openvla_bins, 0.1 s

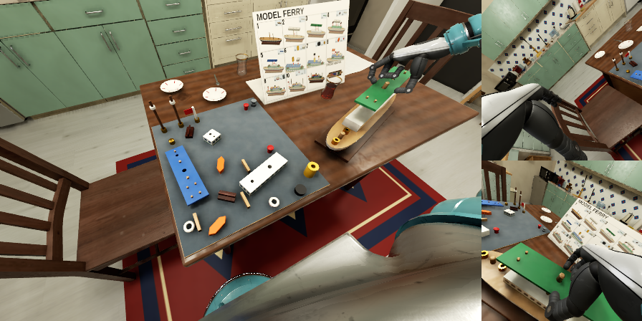R 417 -209 500, -19 71 68, -67 -60 44, 33, tips 17 15 109, 17 80 109, 6 45 63. L -464 11 40, 0 58 81, 43 73 -53, 96, tips 15 12 123, 21 -106 124, 4 -106 125. Base. Head -26 54. Camera 439, 0 -58 -81

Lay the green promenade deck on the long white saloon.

128 131 131 128 128 128 46 128 128 128 128 128 128 128 128 128 128 128 128 128 128 128 255 128 128 128 128 128 128 128 128 128 128 128 128 128 128
